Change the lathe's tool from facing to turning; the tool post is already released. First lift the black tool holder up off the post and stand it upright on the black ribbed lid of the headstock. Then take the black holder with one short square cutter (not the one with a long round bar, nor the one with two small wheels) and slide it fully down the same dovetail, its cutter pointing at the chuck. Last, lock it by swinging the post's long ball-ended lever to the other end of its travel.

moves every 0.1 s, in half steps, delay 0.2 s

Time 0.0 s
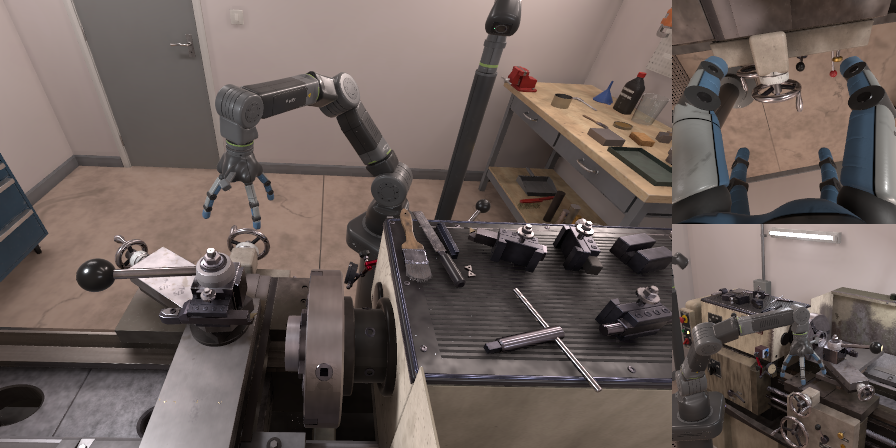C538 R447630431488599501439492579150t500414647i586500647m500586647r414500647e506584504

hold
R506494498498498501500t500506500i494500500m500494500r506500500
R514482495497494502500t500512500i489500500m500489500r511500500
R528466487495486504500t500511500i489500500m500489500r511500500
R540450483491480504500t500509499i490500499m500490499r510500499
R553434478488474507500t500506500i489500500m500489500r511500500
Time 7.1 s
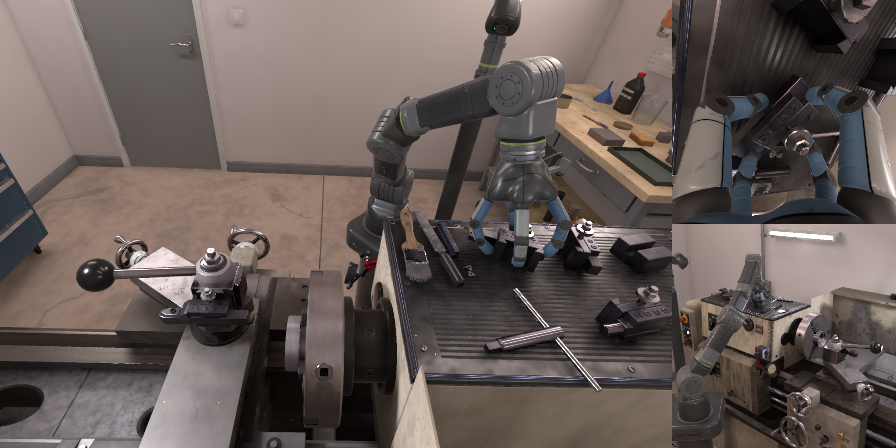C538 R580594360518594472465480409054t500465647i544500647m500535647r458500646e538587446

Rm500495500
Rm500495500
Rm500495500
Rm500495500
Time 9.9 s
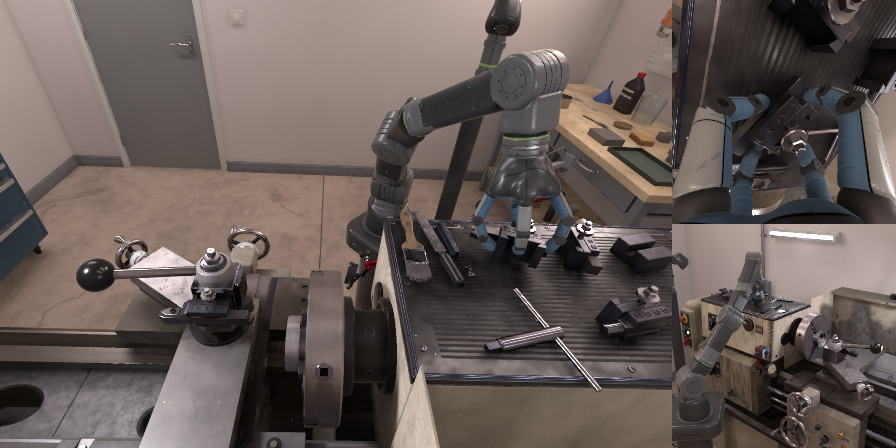C538 R580592359518594472465480409026t500466646i541500646m499508646r460499646e542587445

R496484515500532500500
R490494517500544500500
R491496519502550499500
R490496520500552500500
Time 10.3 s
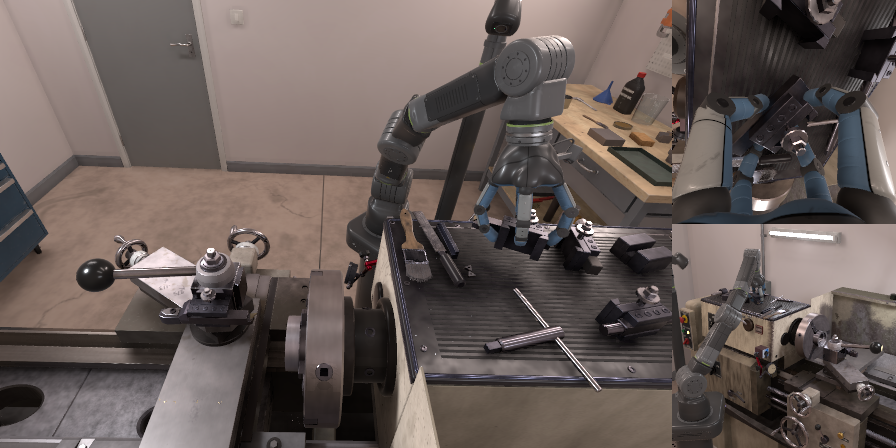C538 R580588360515594470455480413026t500466646i541500646m500508646r461500646e544586446

R490496520500550500500m501473480r532502487
R491494519500550500500
R493494518502550499500
R491494519502550499500
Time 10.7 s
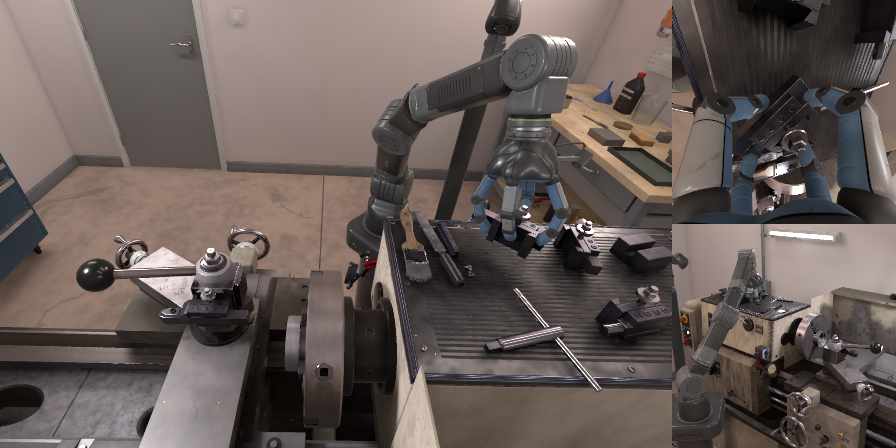C538 R578588363505594467430480432026t500466646i541500646m500508646r461500646e542582451

R491494519502550499500
R491496519500550500500
R493496518500550500500
R493496518500552500500
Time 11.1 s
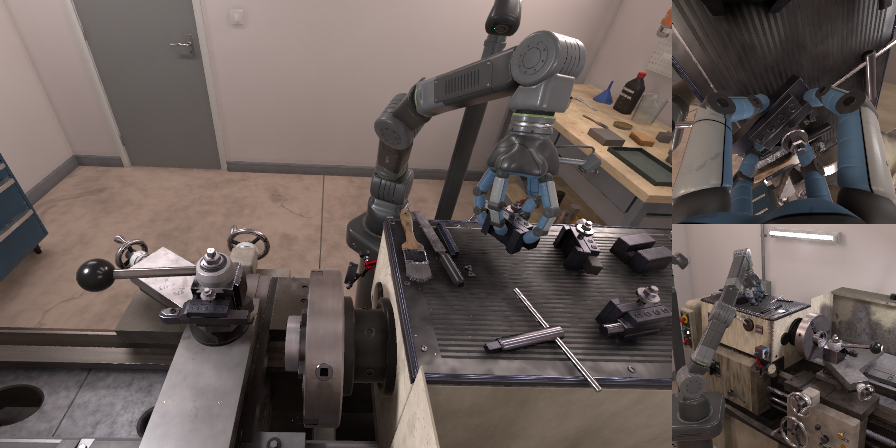C538 R576588366495594467412480458026t500466646i541500646m500508646r461500646e544580454

R492494516500552500500
R493494518500550500500
R492494516500550500500i469502488m501473481
R490496517500550500500
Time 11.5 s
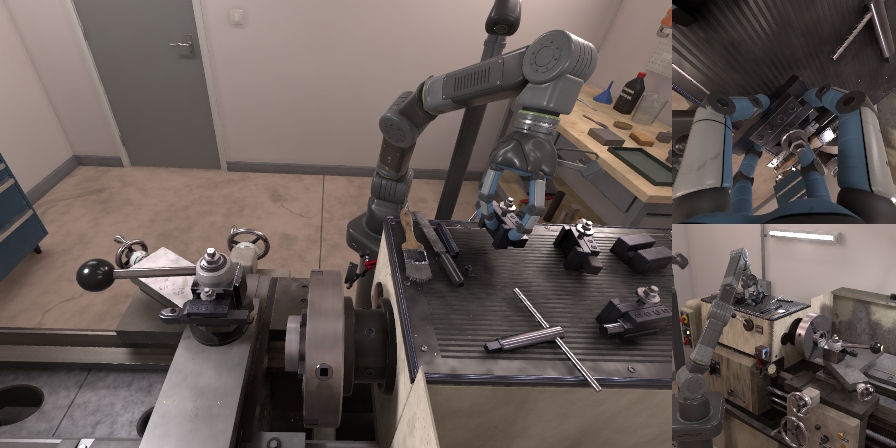C538 R574588369484594470403480489026t500466646i541500646m500508646r461500646e547580455

R492498516502550499500
R493500515502544499500e518500497
R495502511500536500500e517498503
R497504510500522500500e508494511
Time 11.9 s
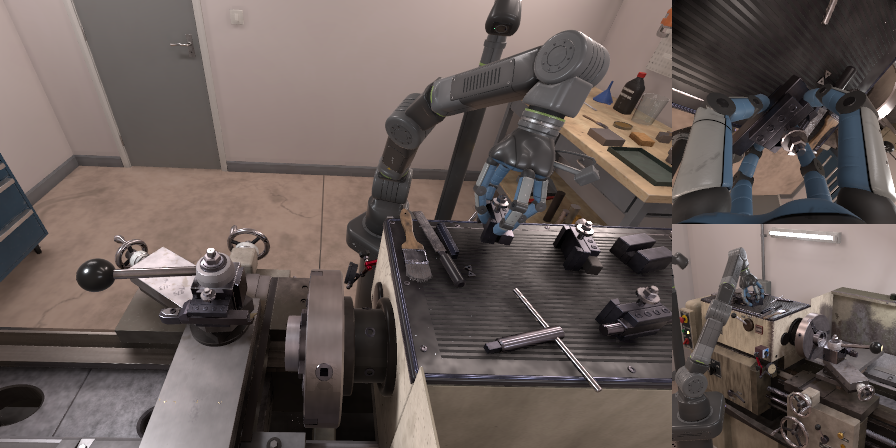C538 R572588372476594477404480520026t500466646i541500646m499508646r460500646e551580453

R498508504e499492513
R500512503m502474482
R501512502500502500500
R501512502
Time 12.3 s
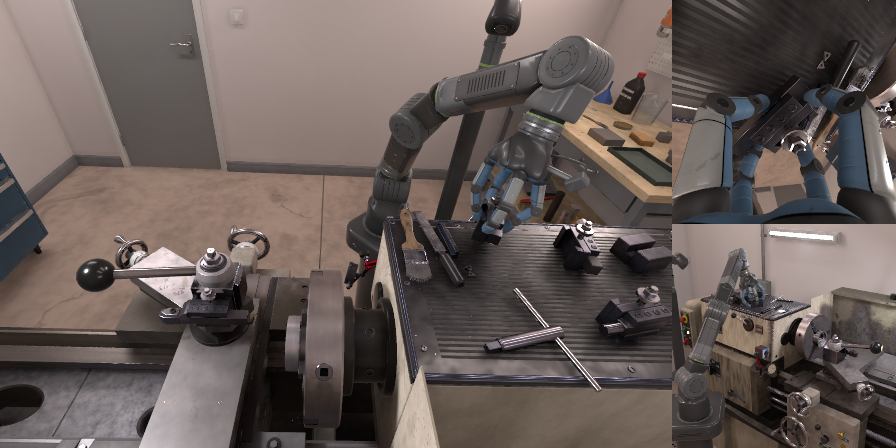C538 R571590374472594482409480536026t500466646i541500646m499508646r460500646e553579454

R501512502
hold
R501500502
hold
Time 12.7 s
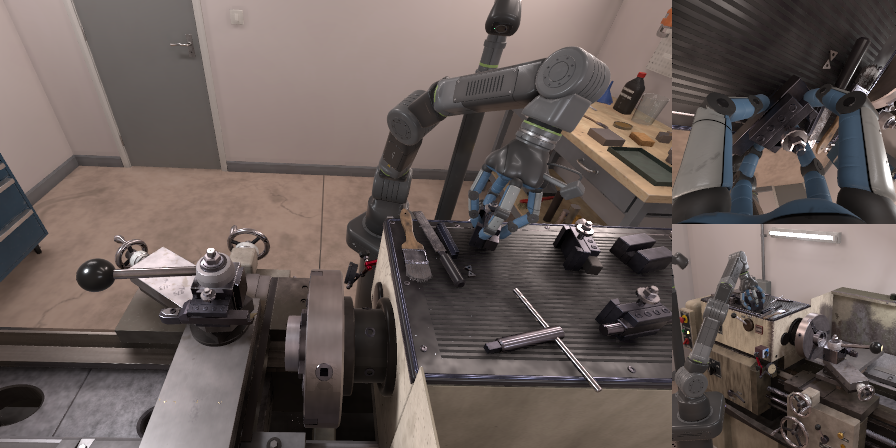C538 R571594374472594482409480537026t500466646i541500646m500508647r460500646e551578456

hold
hold
R500502500t500511496i484501496m501486492r517501495
Rt500499500i499500500m500499500r501500500
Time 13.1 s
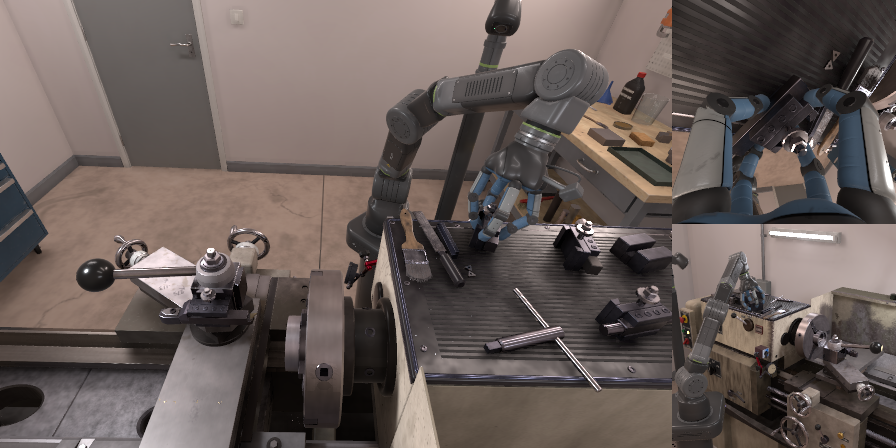C538 R571594374472594482409480537026t500467646i541500646m500509647r461500646e551578456

Ri501500500m500501500r499500500
Rt500498500m500501499r498499500
Rt500498500i500500499m500501499r498499500
Rt500497500i501500500m500501499r498499500
Rt500492500i508499500m500512499r491500500
